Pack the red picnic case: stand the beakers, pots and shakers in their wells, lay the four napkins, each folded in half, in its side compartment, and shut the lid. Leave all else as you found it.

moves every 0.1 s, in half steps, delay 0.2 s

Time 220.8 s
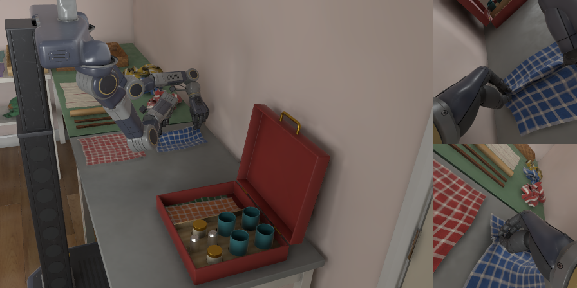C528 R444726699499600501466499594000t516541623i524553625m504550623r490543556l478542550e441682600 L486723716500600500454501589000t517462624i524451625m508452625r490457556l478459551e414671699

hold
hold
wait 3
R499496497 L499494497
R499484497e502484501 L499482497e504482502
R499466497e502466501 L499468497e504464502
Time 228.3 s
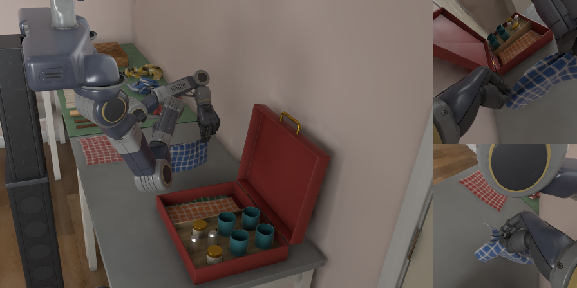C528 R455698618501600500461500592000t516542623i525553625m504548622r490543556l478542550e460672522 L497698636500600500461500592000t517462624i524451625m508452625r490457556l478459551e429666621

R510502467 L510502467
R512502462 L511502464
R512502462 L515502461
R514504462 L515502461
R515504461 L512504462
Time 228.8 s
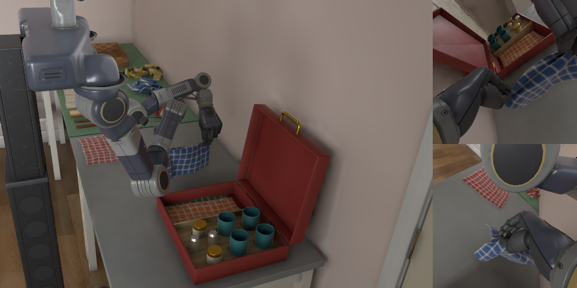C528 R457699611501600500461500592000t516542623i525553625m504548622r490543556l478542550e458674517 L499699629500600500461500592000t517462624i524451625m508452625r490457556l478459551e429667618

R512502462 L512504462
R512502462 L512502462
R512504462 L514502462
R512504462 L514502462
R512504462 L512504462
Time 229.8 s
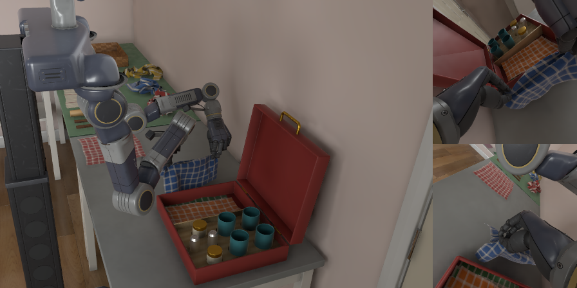C528 R465701591501600500461500592000t516542623i525553625m504548622r490543556l478542550e448679504 L507701609500600500461500592000t517462624i524451625m508452625r490457556l478459551e431668611

R513508464499500502500 L511508464
R513512464 L512510466
R512514466 L512514466
R512514466 L512514466
R512514466 L512514466
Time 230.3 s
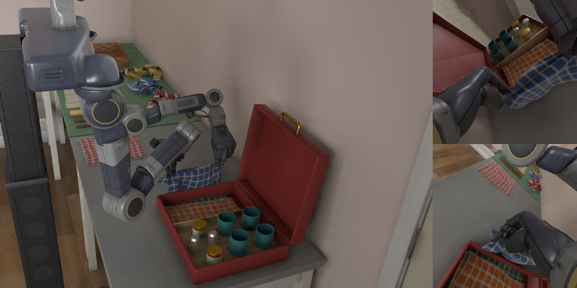C528 R469704581500600500461500592000t516542623i525553625m504548622r490543556l478542550e442680500 L511704599500600500461500592000t517462624i524451625m508452625r490457556l478459551e432668608

R512516468 L512514468
R512516468 L512514466
R512516466 L512514466
R512514466 L512514466
R512514466 L512514466
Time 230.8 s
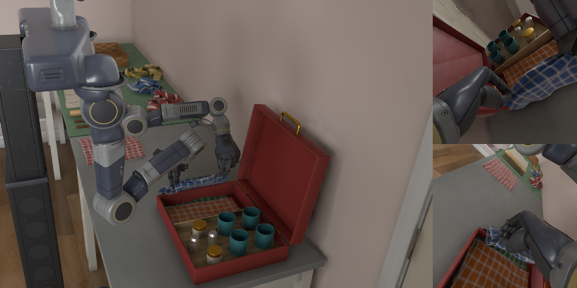C528 R473708572500600500461500592000t516542623i525553625m504548622r490543556l478542550e436681497 L515708590500600500461500592000t517462624i524451625m508452625r490457556l478459551e434667605

R512514466 L512514466
R511514465 L512512466
R512512466 L512512466
R512512466 L512512466
R512514466 L512514468
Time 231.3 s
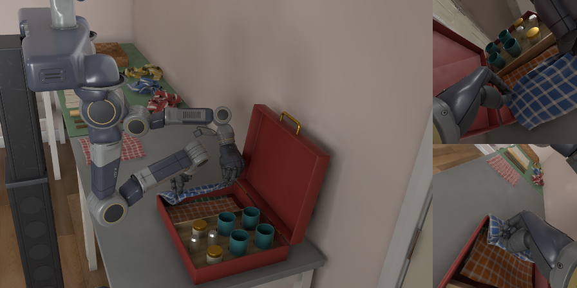C528 R477713562500600500461500592000t516542623i525553625m504548622r490543556l478542550e432681496 L519713580500600500461500592000t517462624i524451625m508452625r490457556l478459551e436666601

R512516466 L512514468
R512516468 L512514468
R511518470 L511518470
R509520473 L509520473
R506524481 L508522482
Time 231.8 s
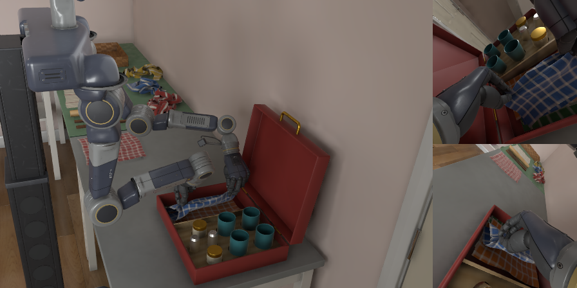C528 R481717553500600500461500592000t516542623i525553625m504548622r490543556l478542550e429681496 L523717571500600500461500592000t517462624i524451625m508452625r490457556l478459551e440663598

R503526488 L503524488
R500522496 L501522494
R499518497 L499518497
hold
hold
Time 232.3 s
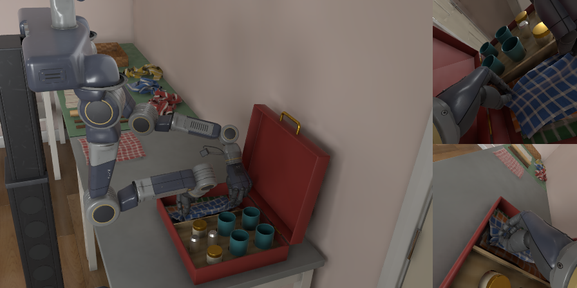C528 R483724548499600500461500592000t516542623i525553625m504548622r490543556l478542550e428681497 L525724566500600500461500592000t517462624i524451625m508452625r490457556l478459551e443661596

hold
R496500500 L497500501
hold
hold
hold
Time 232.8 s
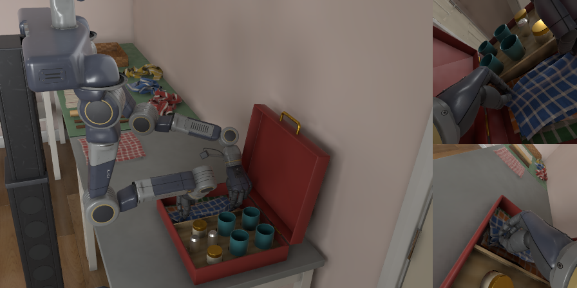C528 R483725548500600500461500592000t516542623i525553625m504548622r490543556l478542550e428681497 L525725566500600500461500592000t517462624i524451625m508452625r490457556l478459551e443660596

hold
R497498501 L497498501
hold
L497498503
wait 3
Rt502520491i496488495m501495497r500500501l500500501 Lt500482493i497509496m498506496
Rt500508497i498497498m501503500r500499504 Lt500492497i499500499m499498499r500500503l500501501
Rt499494501i499506500m501512503r500498509l501498504 Lt499503500i500490501m500489500r500504506l501502506
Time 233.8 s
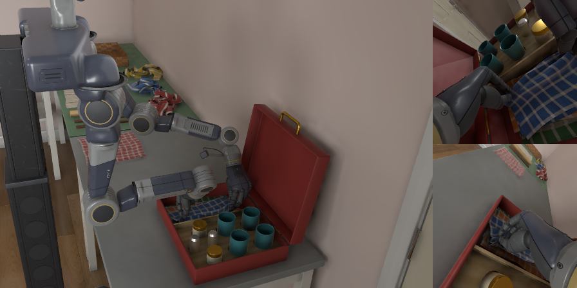C528 R483725548500600500461500592000t516542623i525553625m504548622r490543556l478542550e428681497 L525725566500600500461500592000t517462624i524451625m508452625r490457556l478459551e443661596

Rt499489502i500509500m502514503r500499506l501498505 Lt499508501i500487501m499485501r500504507l501502507
Rt499486502i500509500m502511502 Lt498510501i500486500m499486501r500502506
Rt500492501i500505501m501505501r500500502 Lt499506500i500494499m499493500l500500503
Rt500498500m500501500l500500502 Lm500499500
Li500501500r500500502l500500501
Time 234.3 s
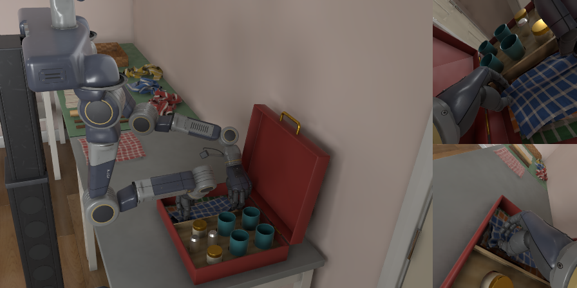C528 R483725548500600500461500592017t515531624i524563625m506564625r490541563l478540556e427681497 L525725566500600500461500592017t515469625i523436626m506437625r490460564l479461558e443661596

Rr500499501l500500502
Rr500499501
Rl501500502
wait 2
R499492502 L498492499
R497484501 L497482501
R497476501 L497476501
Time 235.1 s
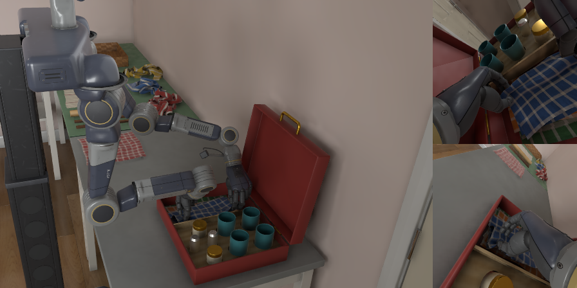C528 R483724548500600500461500592018t515531624i523563626m506564625r490540566l479539559e428681497 L525724566500600500461500592018t515470624i523436626m506437625r490460566l479461559e443661596

R497472503 L497472503
R496468505 L496468505
R495466507 L492466508
R494472515 L488470512
R492478525 L485478520
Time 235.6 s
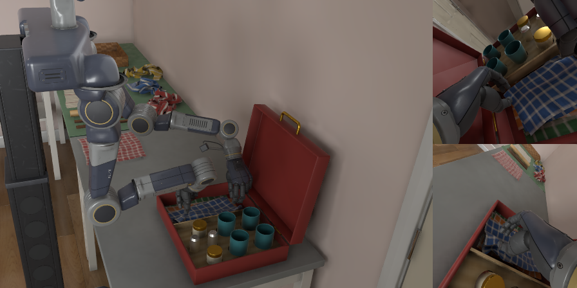C528 R483717549500600500461500592018t515531624i523563626m506564625r490540566l479539559e428681497 L525717567500600500461500592018t515470624i523436626m506437625r490460566l479461559e442662596

R489482530 L480482526
R488484534 L477484529
R487486536 L474488530
R488488534 L477488529
R490488533 L477488527
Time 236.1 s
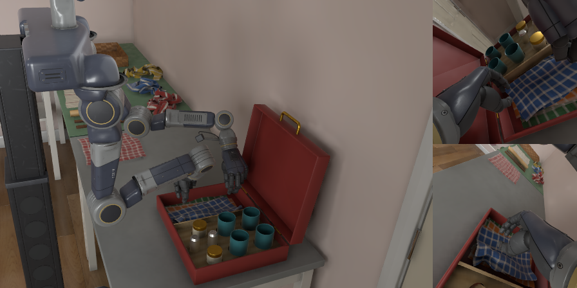C528 R481712557500600500461500592018t515531624i523563626m506564625r490540566l479539559e431681497 L520712573500600500461500592018t515470624i523436626m506437625r490460566l479461559e437665599

R491490527 L480488522
R494494515 L487494514
R496498505 L496498505
hold
hold
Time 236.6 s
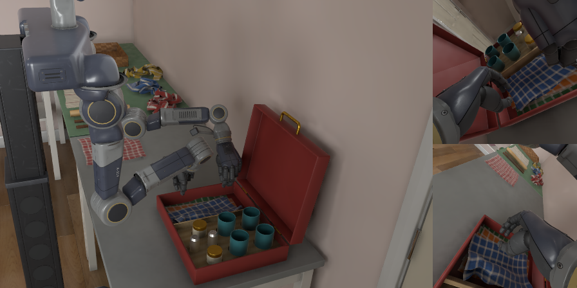C528 R479710563500600500461500592018t515531624i523563626m506564625r490540566l479539559e435681497 L516710579500600500461500592018t515470624i523436626m506437625r490460566l479461559e433668601

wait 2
R491498511t500491500i500509499m500508500 L493498512t500509500i500491499m500491500
R483496523t500483500i500517499m500517500 L487496525t500517500i500483499m500482500
R477494534t500481500i500518500m500518500 L480494537t500518500i500482500m500482500
R469494541 L477494544
R463494550 L473494554m500495500
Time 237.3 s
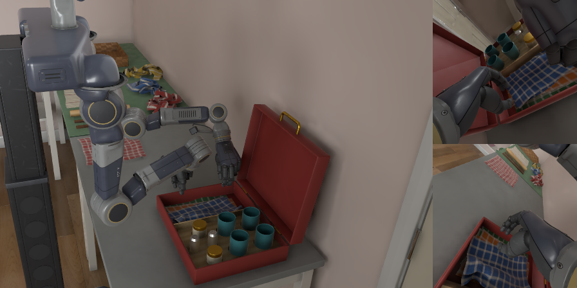C528 R477710566500600500461500592034t515523624i523572625m506572625r490540566l479539559e435681497 L515710582500600500461500592034t515478624i523428625m506428625r490460566l479461559e432668602

R460494557 L469494561
R459494561 L470492565
R459496561 L469494567
R459500561 L468500565
R461504560 L468504565
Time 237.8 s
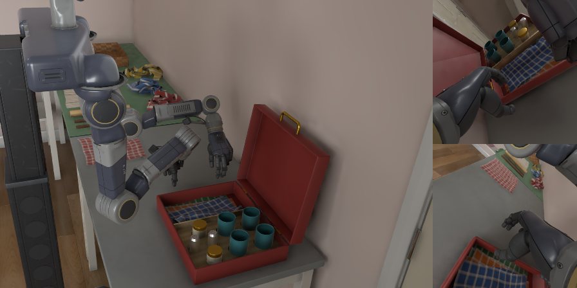C528 R468708580500600500461500592058t515510624i523583626m506583625r490540566l479539559e439681499 L508708598500600500461500592058t515489624i523417625m507416625r490460566l479461559e428671606

R463508560 L468510565
R463512560 L469514563
R466512555 L472512555
R471512548 L475510548
R477508538 L481508540
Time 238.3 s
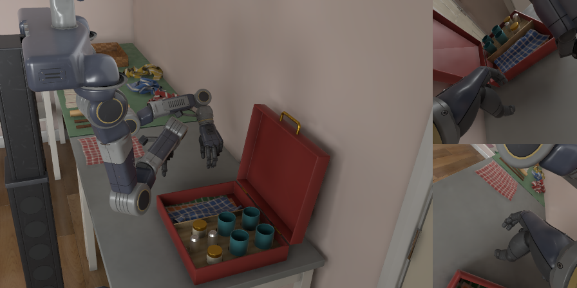C528 R457710598500600499461501592058t515510624i523583626m506583625r490540566l479539559e448679505 L499710616500600500461500592058t515490624i523417625m507416625r490460566l479461559e424672611

R482506527 L486506529
R489502515 L492502514
R495500502
hold
L499498497
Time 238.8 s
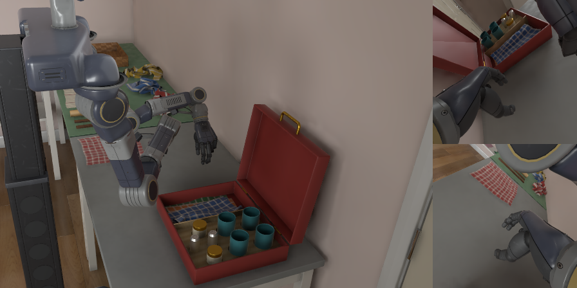C528 R451712608500600500461500592058t515510624i523583626m506583625r490540566l479539559e452677511 L495712626500600500461500592058t515490624i523417625m507416625r490460566l479461559e423671614

hold
hold
R501500498
R502500496 L500498496
hold
L499500497
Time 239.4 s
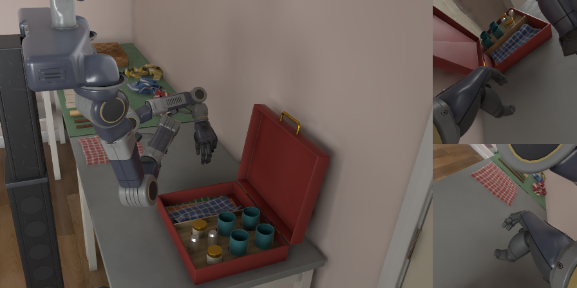C528 R452712608500600500461500592058t515510624i523583626m506583625r490540566l479539559e452678511 L495712626500600500461500592058t515490624i523417625m507416625r490460566l479461559e423671614

hold
hold
B499502500
B496508500
B491516500
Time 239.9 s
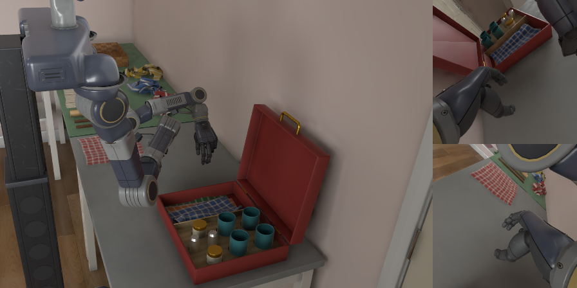C528 R452712607500600500461500592058t515510624i523583626m506583625r490540566l479539559e451678511 L495713626500600500461500592058t515490624i523417625m507416625r490460566l479461559e423671614

B486525500
B482533500
B478540500
B475546500
B473550499
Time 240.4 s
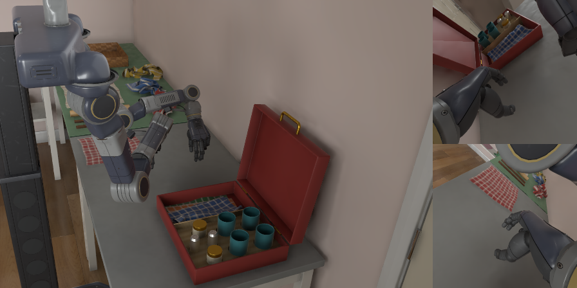C528 R443712614499600500461500592058t515510624i523583626m506583625r490540566l479539559e442678518 L486712633500600501461499592058t515490624i523417625m507416625r490460566l479461559e413671622

B471554499
B469557500
B468558500
B468558500
B469557500
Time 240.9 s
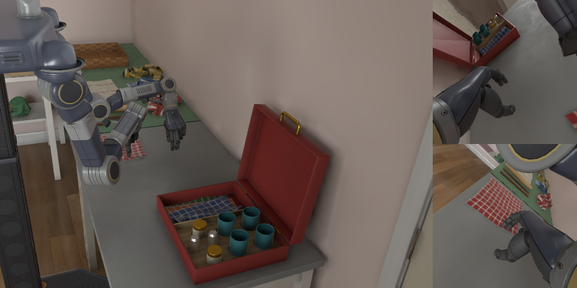C528 R414712637500600500461500592058t515510624i523583626m506583625r490540566l479539559e410678543 L457713655500600500461500592058t515490624i523417625m507416625r490460566l479461559e382671647

B470555500
B472551500
B475546500
R500498496 B478540499
B481534499
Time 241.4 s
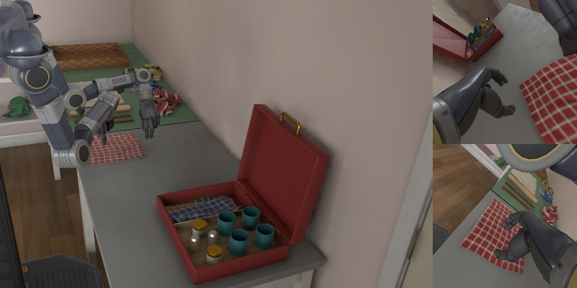C528 R388712657500600500461500592058t515510624i523583626m506583625r490540566l479539559e388678560 L431713676500600500461500592058t515490624i523417625m507416625r490460566l479461559e360671664

B485527500
B490518500
B495510500
hold
hold
